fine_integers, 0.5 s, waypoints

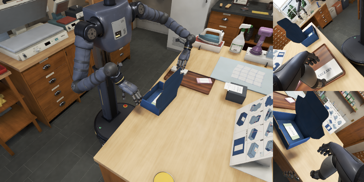R 434 -264 1054, 4 -8 -100, 90 43 0, 67, tips 15 6 125, 21 88 125, 4 89 125, -12 89 122, -28 91 109. L 424 357 943, 0 -3 -100, -13 99 -3, 63, tips 15 -8 124, 21 -86 126, 4 -86 125, -13 -86 121, -28 -88 109. Base. Camera 931 -814 1799, -47 57 -68, 78 63 -1
43398,-26432,105362,16412,25929,-672,6741,1513,584,12450,2104,8796,12519,403,8854,12535,-1212,8912,12182,-2751,9070,10869,42353,35728,94273,2087,-31307,402,6282,1479,-806,12433,2061,-8605,12561,365,-8571,12519,-1282,-8614,12135,-2760,-8818,10924,0,0,0

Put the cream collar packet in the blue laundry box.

43374,-26517,105350,16414,25932,-666,6742,1502,588,12454,2106,8762,12523,399,8801,12533,-1217,8951,12183,-2737,9007,10930,42259,35828,91412,1942,-31316,190,6287,1475,-780,12433,2063,-8590,12561,363,-8556,12516,-1284,-8599,12134,-2764,-8822,10923,5,0,-1
